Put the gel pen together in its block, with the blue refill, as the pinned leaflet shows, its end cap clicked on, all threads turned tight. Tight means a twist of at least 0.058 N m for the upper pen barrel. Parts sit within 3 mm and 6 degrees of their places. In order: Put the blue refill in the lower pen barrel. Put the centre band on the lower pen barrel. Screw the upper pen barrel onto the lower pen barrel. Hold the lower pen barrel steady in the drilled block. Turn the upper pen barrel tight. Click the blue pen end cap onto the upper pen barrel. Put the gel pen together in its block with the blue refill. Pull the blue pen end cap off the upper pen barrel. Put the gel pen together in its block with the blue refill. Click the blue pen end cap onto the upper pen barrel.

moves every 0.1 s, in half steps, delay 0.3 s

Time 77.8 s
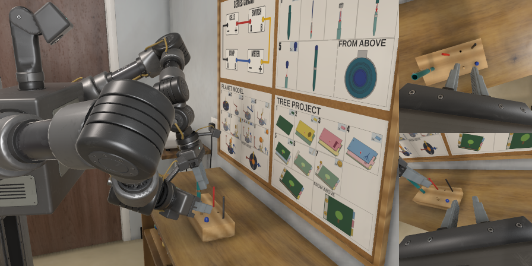C514 R501597447564550558567500426030e476524354 L502600487533594496485501401025e476503543

L507552475500478480500
L504546486499486488500
L500536496
L500518502500500498500
hold
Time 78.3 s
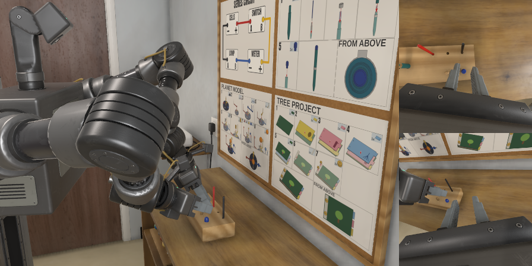C514 R501596447564550558567500426030e476523354 L504611478550587503507500400025e479510522

hold
hold
L500514500
L500530502
L498534500
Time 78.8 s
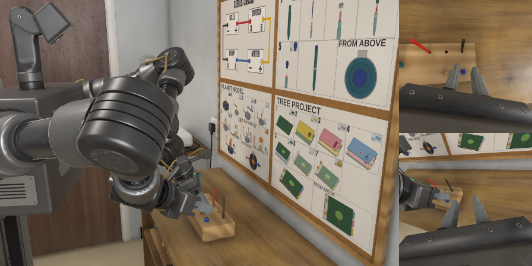C514 R501596448564550558567500426030e476523354 L504614478551586504508500400025e480514519

L498528500500502500500
L500518500
hold
hold
L498500500500500500476
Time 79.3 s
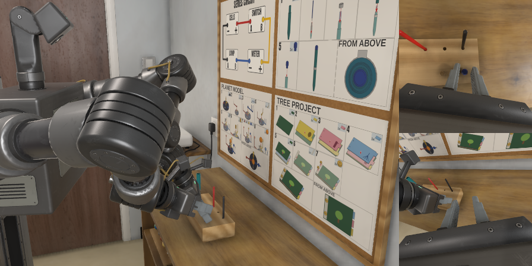C514 R501597448564550558567500426030e476523354 L504621478551586503507500400025e481520518

hold
hold
hold
hold
hold
hold
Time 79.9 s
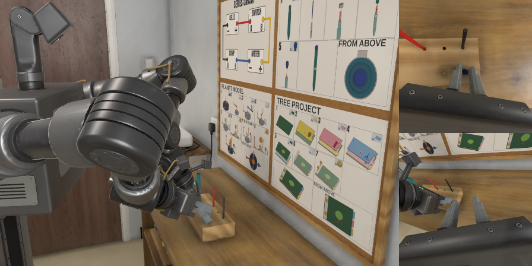C514 R501596448564550558567500426030e476523354 L504622478551586503507500400013e481520518

hold
L500488500
L500472500
L500454500e487458506
R498500500 L500436502e482444512
L500418502e477434519
L499408506e474430527
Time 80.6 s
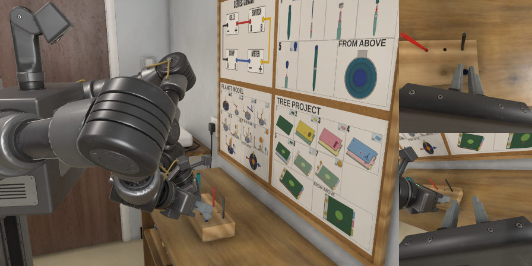C514 R501597448564550558567500426030e476523354 L504618478551586503507500400012e481518518

L495412524e475432541
L492426547e476440560
L489454573e482460576
L487482591e489480587
L486496599e491490590
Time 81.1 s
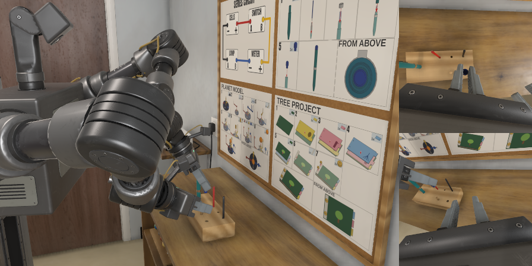C514 R501597447564550558567500426030e476523354 L503596481551586503507500400012e475501525

L486500597e491494592
L488504583e490502581
L489508569e492508567
L492516545e497512540
L495520524
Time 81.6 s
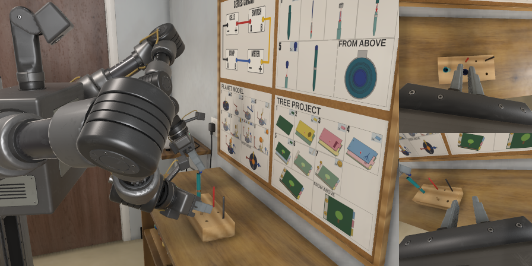C514 R501597448564550558567500426030e476523354 L500592505551586503506500400012e471495548

L499514508
hold
hold
hold
L500502500
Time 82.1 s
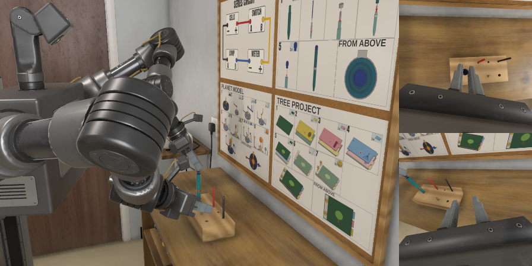C514 R501597448564550558567500426030e476523354 L498595514551586503507500400012e471498558

L500506500
L500508500
L498510502
L498512502
L500512500
L500510500
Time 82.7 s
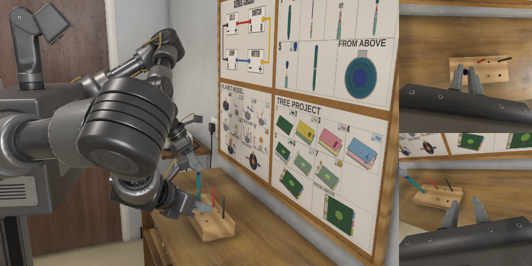C514 R501597448564550558567500426030e476523354 L498596514551586503507500400012e471499558

L500510500
L500514500
L500514502
hold
hold
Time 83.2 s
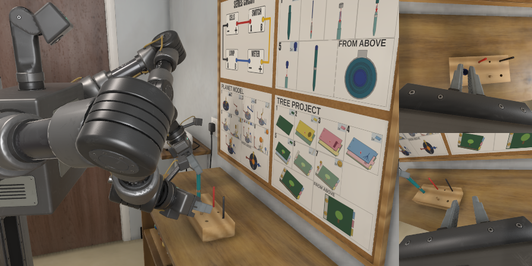C514 R501596448564550558567500426030e476523354 L498598514551586503507500400012e472500557

L500508502
L500504502500500504528
L502502500
hold
L500498500
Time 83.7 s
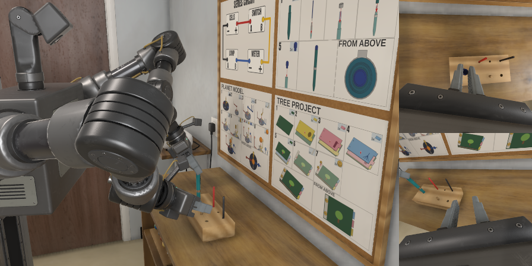C514 R501597448564550558567500426030e476524354 L498598514551586503507500400012e473501557

hold
hold
L500496500
L498482500
L492466501
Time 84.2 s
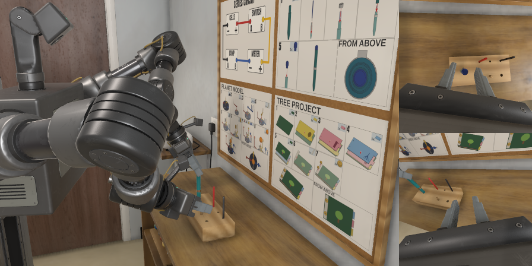C514 R501596448564550558567500426030e476523354 L498599514550586503507500400040e472501558

L480444500
L470426498
L464420498e445426503
L460426497e441430501
L466444498
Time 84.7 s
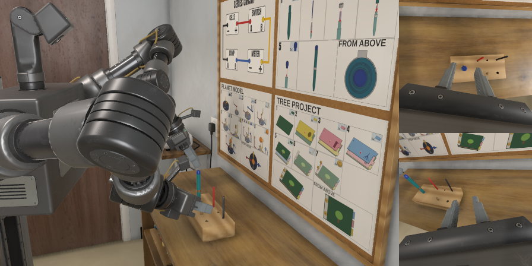C514 R501597448564550558567500426030e476523354 L495589514550586503507500400040e468495559

L478464499500500500500
L492484501
hold
L500500498
hold
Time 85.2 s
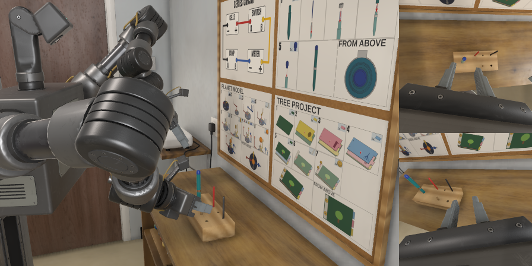C514 R501596448564550558567500426030e476523354 L487574513551586503507500400040e456480560

R498500502 L500500500500500502485
R494502519500500498500e508532499 L504506502499496506500
R489504539502500498500e509580489 L508512503497494512500
R487506559504500497500e520612504 L512518501496492518500
R481506570505500493500 L514518500496490520500
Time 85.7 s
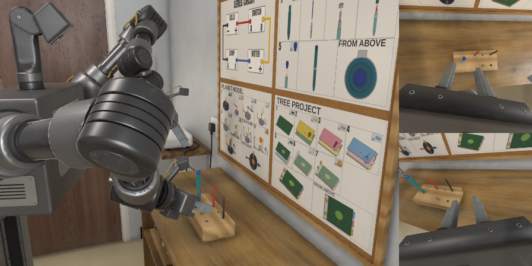C514 R501597448564550558567500426030e476524354 L487574513550587503507500400040e455479561

R474506583505500493500 L514520502496490520500
R471506589507500493500e528630570 L512518503496490520500
R471506589507500493500e501678561 L510518503496490520500
R474508577505500493500e473698557 L510514499498492518500
R477504568505500495500e453694567 L510512497498492516500
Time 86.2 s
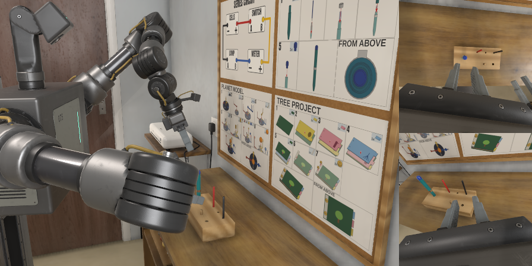C514 R495598466566545560567500426030e483548361 L491579514535594504516498401025e459485564

R480504562507500495500e445672590 L508512499496492516500
R487504553e460622598 L506512503497494512500
R495508544504502497500e487556601 L505510505499494510500
R497510540502502496500e519502593 L504508500499494510500
R497512538503500494500e536464583 L504508499499496510500
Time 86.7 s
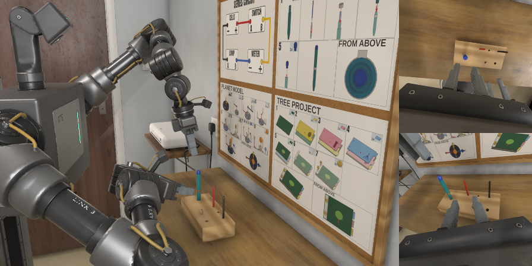C514 R489601485568538562567500426030e477594380 L493583513519598503524498403025e463490566

R499518540e543444576 L506510499497496510500
R504530551e552410587 L506514501496492516500
R507542559e555368610 L506520501496490520500
R511548554e546334633 L508528501498492514500
R517548542e515316657 L510532501499496506500
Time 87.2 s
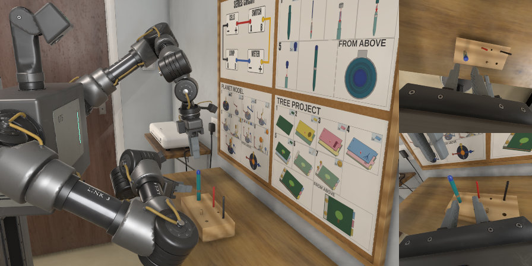C514 R488604497570534563567500426030e481594405 L495585514509600501528499404025e465493566

R520542531e475326668 L506530501
R519534523e451358651 L500524500
R513520512498502502500e456418593 L498514500500500500500
R506508503e481466538
R502504496e497490508
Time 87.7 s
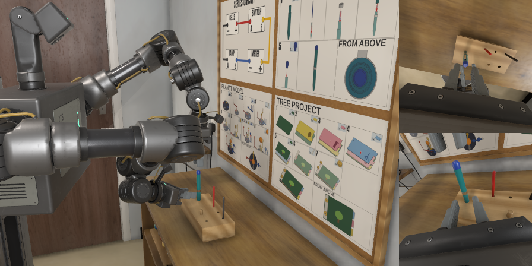C514 R491615509570533564568500426030e487551443 L497593514500600500533500406025e469499565

Re502498500
R498500500e502500500
R498498502500500500500e502500500
Re500500504
hold
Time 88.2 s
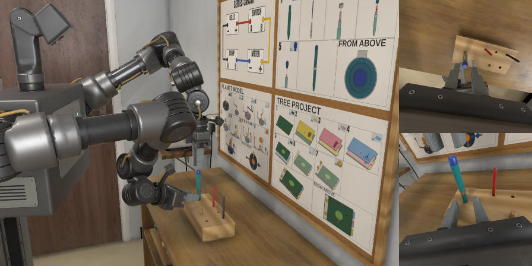C514 R493617510570534563567500426030e481540455 L497594514500600500533500406025e470501565

hold
R506510503500502500494e501484490 L500512500500500500497
R511510509e504462484 L500524500500500500497
R518504516500500500500e497456494 L500536500
R522504519e490464503 L500542498
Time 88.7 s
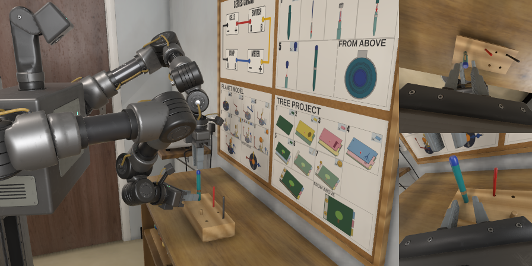C514 R492618510570534563567500426030e481540455 L497594514500600500533500406025e470500565

R518506520e494480503 L500540500
R516506518e496490501 L500532500
R511504511e496494501 L500522500
R504500502500498500500e498492500
Re498492500
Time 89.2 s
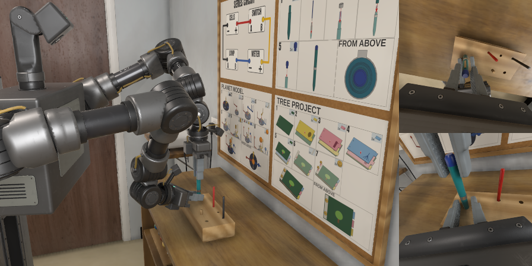C514 R498620515571534562566499425024e482534453 L497604514500600500533500406022e473506564

R498500500500500500476 L498498500500500500478
hold
L500500500
hold
hold
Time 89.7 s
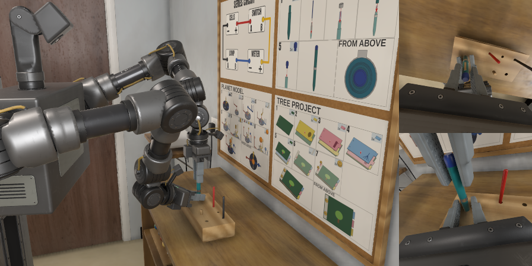C514 R498620516570534562567499425024e482533453 L496606514500600500533500406022e474508564

hold
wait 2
L500500500500510500500
L500500500500520500500
L500500500500522500500
L500500500500520500500
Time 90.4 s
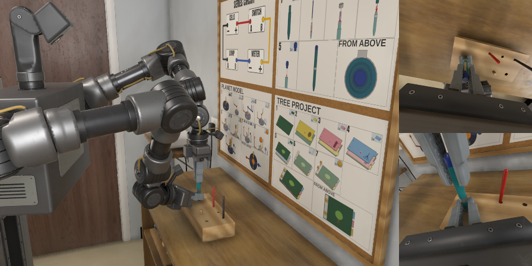C514 R498620516570534562567500425012e482533453 L497606514500600500532500405013e474508564

L500500500500514500500
L500500500500508500500
L500500500500506500500
hold
L500500498500504500500
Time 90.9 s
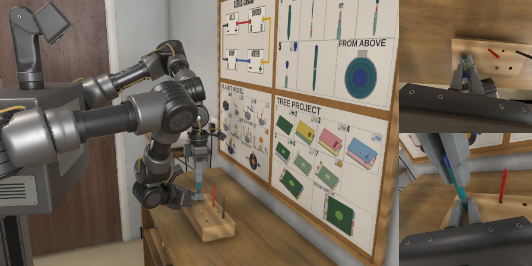C514 R498620516570534562566500425012e482534452 L497606514500600500517500401013e474508564

R500500500 L500500498500506500500
hold
hold
R500500500500498500518e500496498 L500500500500510500500
L500500500500518500523
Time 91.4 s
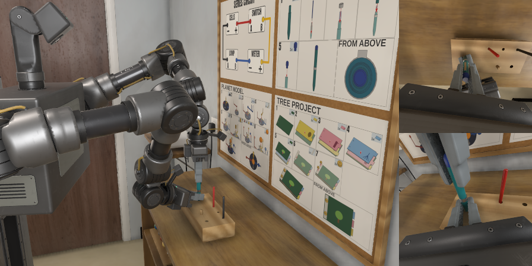C514 R498620516570534562566500425012e482534452 L497606514500600500513500401013e474508564

R498498498 L500500500500514500500
R496496498
R489492491
R480486481 L500496500
R468476466 L500484498
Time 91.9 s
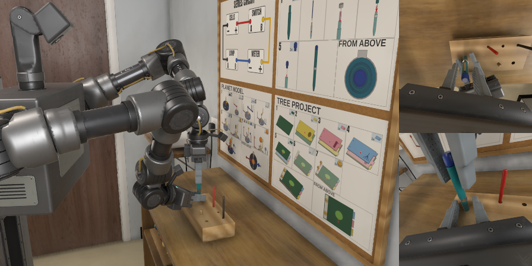C514 R498620515570534563567500426030e482533452 L497606514500600500504500400036e474507564

R460468451 L500468498
R468466434498500504500 L496450498
R480468419493500509500 L494438499500500498500e473454505
R493472410491500511500e533512363 L492444499499500488500
R499474407491500511500e523520348 L488454499501498476500
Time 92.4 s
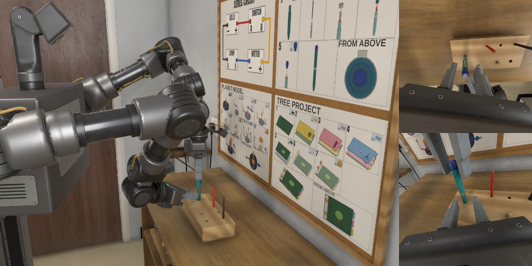C514 R491614507570535563567500426030e487535442 L497601514500600500504500400036e473505564

R503476414491500511500e508488370 L482460498502498470500
R503480426491500509500e496448419 L480460500502498466500
R500484448493500505500e491444461 L478460499502498466500
R500490470498500504500 L478464501502498468500
R502496484 L482468500501498472500
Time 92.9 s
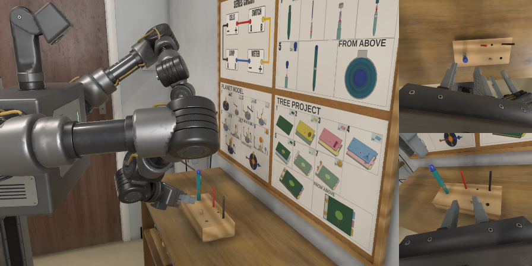C514 R490608483566547559567500426030e494536407 L494588513518598501505500400036e465494566

R503500492500500502500 L488474499501500478500
L494486497501500488500
hold
hold
hold
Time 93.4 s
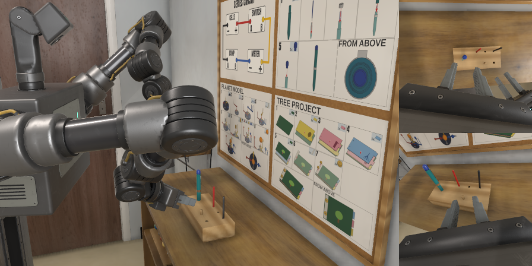C514 R490606476564550558567500426030e493530398 L489579513543590502506500400036e459484563

L500500498500500500500
hold
L504506502500500500488
L512520503
L524538503500500498500
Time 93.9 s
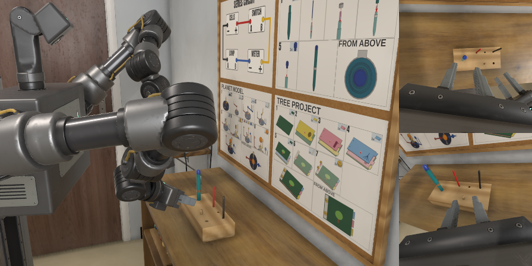C514 R490606477564550558567500426030e493529399 L489579513544590503506500400036e458483562

L536556502500500496500
L538562501500500496500
L530556502e535544490
Re500488514 L518544500498500498500
Re500486518 L508534501
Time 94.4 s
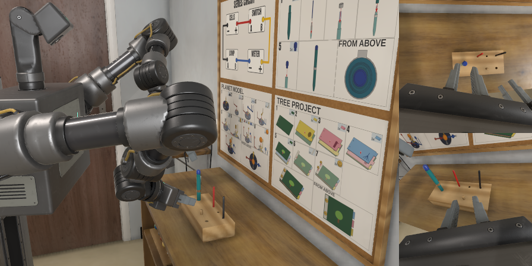C514 R490606477564550558567500426030e493529399 L495588514545589503506500400024e464490561

Re501492508 L502522502500498498500
Re502496502 L500510500
Re502498500
Re502500500
Re502500500 L500498500500502500476
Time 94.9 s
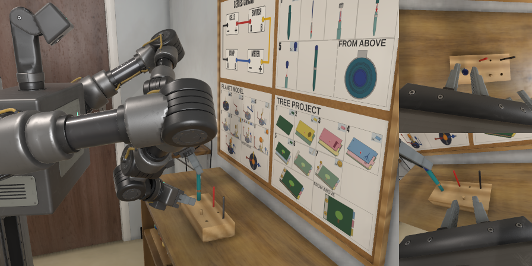C514 R490606477564550558567500426030e493528400 L498598514546589503507500400024e471499560

Re502500500
Re502498500 L500500500
Re502498500
Re502500500
Re502500498
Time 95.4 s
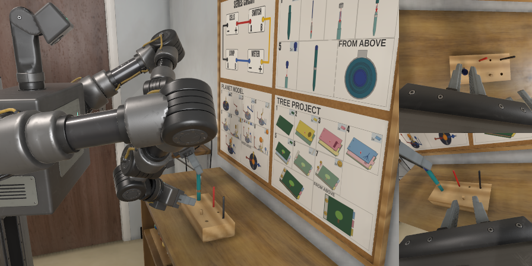C514 R490606477564550558567500426030e493528401 L498598514546589503506500400013e471499559

Re502500498
Re502500500
Re502500500
Re502498500
Re502498500
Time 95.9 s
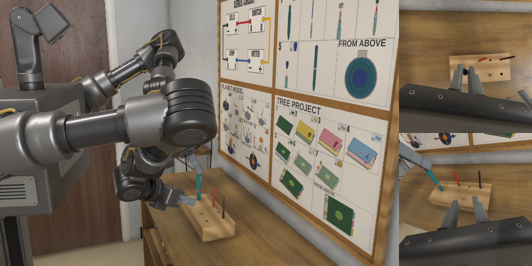C514 R490606477564550558567500426030e493528400 L498598514546589503506500400012e471499559

Re502500500
Re502500500
Re502500498
Re502498498
Re502498500
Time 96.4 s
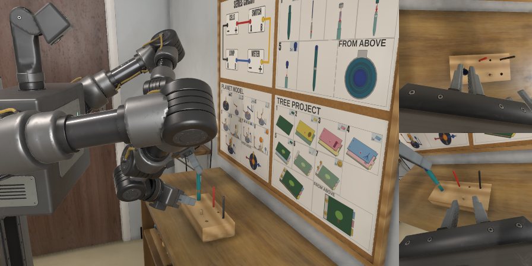C514 R490606477564550558567500426030e493528401 L498598514546589503506500400012e471499559

Re502500500
Re502500500
Re502500500
Re502500500
Re502500500
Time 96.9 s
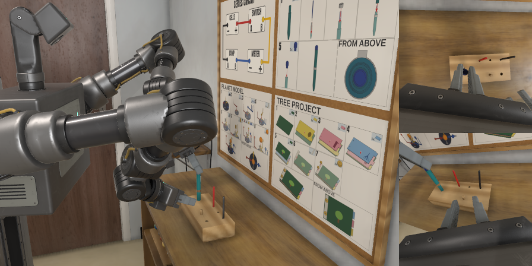C514 R490606477564550558567500426030e493528401 L498598514546589503506500400012e471499559

Re502498500
Re502498500
Re502500498
Re502500498
Re502500500
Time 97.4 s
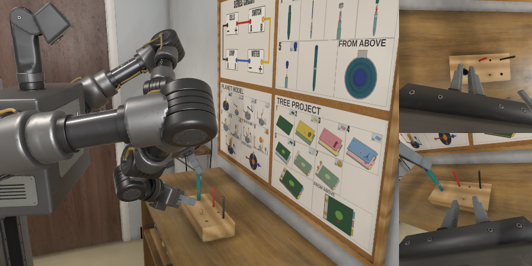C514 R490606477564550558567500426030e493528401 L498598514546589503506500400012e471499559

Re502500500
Re502500500
Re502498500
Re502498500
Re502500500
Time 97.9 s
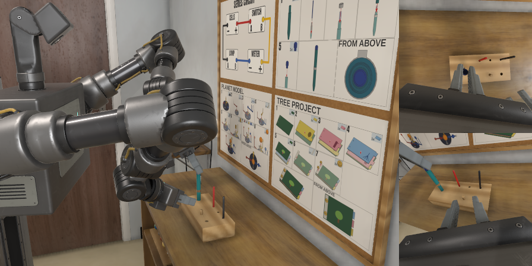C514 R490606477564550558567500426030e493528401 L498598514546589503506500400012e471499559

Re502500498
Re502500498
L500502500
L500506500
L500508500
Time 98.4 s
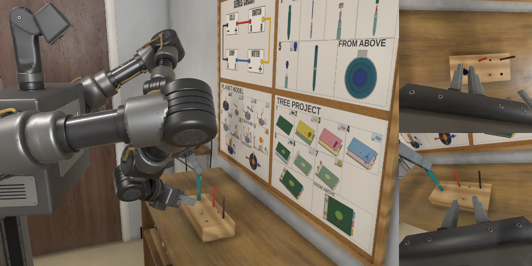C514 R490606477564550558567500426030e493528401 L498598514546589503506500400012e471499559

L500512502
L500514502
hold
hold
L500506500
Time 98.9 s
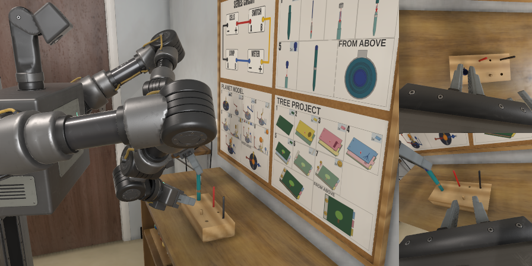C514 R490606477564550558567500426030e493528400 L498598514547588503507500400012e471500559

L500502500500500502528
L502500500
hold
hold
hold
hold
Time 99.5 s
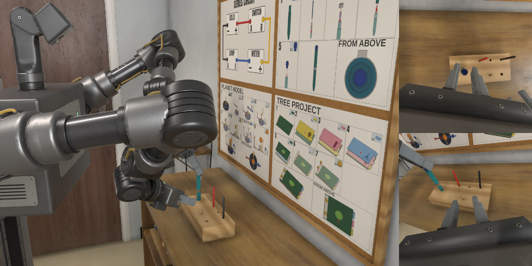C514 R490606477564550558567500426030e493528400 L498599514546589503507500400032e471499559

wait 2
L498496500
L496482501
L494464501
L484442500
L474426497
L466420496e445432505
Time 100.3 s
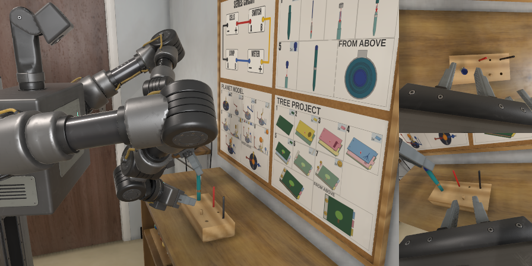C514 R490606477564550558567500426030e493528400 L498597514546589503507500400040e470498560

L462426497
L470442498
L480464500
L492482499
hold
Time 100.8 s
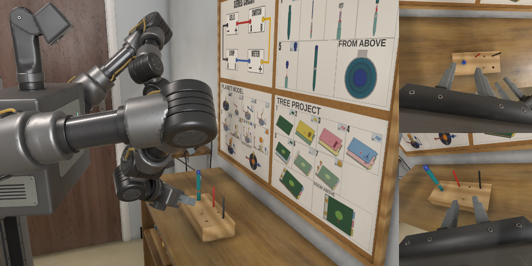C514 R490606477564550558567500426030e493528400 L491578513547588503506500400040e458483562

hold
hold
hold
hold
hold
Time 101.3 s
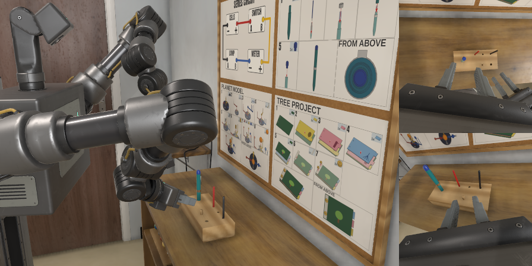C514 R490606477564550558567500426030e493528400 L489573513546589503507500400040e454480563

hold
hold
hold
hold
hold
